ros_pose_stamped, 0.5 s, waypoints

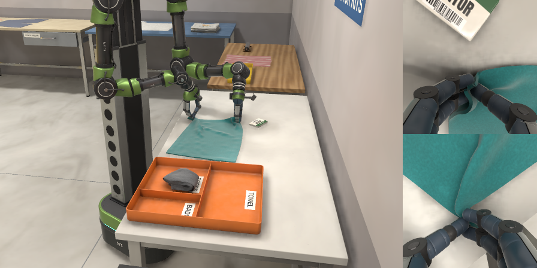R 262 94 27, 0 0 -100, -24 -97 0, 0, tips 0 -10 143, 12 0 145, -12 -4 143. L 473 189 31, 0 0 -100, 47 -88 0, 0, tips 0 9 144, 12 -4 147, -12 -3 146. Base. Camera 1372 -1285 762, -55 72 -43, 80 61 0
right_pose: {position: {x: 0.2623, y: 0.0937, z: 0.0274}, orientation: {x: 0.993, y: -0.119, z: 0.000, w: 0.000}}
right_gripper: {position: 0.0000}
right_thumb: {thumb_x: 0.0000, thumb_y: -0.0099, thumb_z: 0.1426}
right_index: {index_x: 0.0115, index_y: -0.0005, index_z: 0.1454}
right_middle: {middle_x: -0.0115, middle_y: -0.0043, middle_z: 0.1431}
left_pose: {position: {x: 0.4729, y: 0.1887, z: 0.0306}, orientation: {x: 0.971, y: 0.240, z: -0.001, w: 0.001}}
left_gripper: {position: 0.0000}
left_thumb: {thumb_x: 0.0000, thumb_y: 0.0086, thumb_z: 0.1439}
left_index: {index_x: 0.0115, index_y: -0.0036, index_z: 0.1465}
left_middle: {middle_x: -0.0115, middle_y: -0.0034, middle_z: 0.1463}
base: {forward: 0.0000, left: 0.0000, turn_left: 0.000}

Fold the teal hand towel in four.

right_pose: {position: {x: 0.2576, y: 0.0928, z: 0.0285}, orientation: {x: 0.995, y: -0.104, z: 0.001, w: -0.001}}
right_gripper: {position: 0.0356}
right_thumb: {thumb_x: 0.0000, thumb_y: -0.0279, thumb_z: 0.1460}
right_index: {index_x: 0.0115, index_y: 0.0264, index_z: 0.1468}
right_middle: {middle_x: -0.0115, middle_y: 0.0248, middle_z: 0.1471}
left_pose: {position: {x: 0.4728, y: 0.1888, z: 0.0305}, orientation: {x: 0.971, y: 0.240, z: -0.001, w: 0.001}}
left_thumb: {thumb_x: 0.0000, thumb_y: -0.0103, thumb_z: 0.1342}
left_index: {index_x: 0.0115, index_y: 0.0124, index_z: 0.1379}
left_middle: {middle_x: -0.0115, middle_y: 0.0117, middle_z: 0.1384}
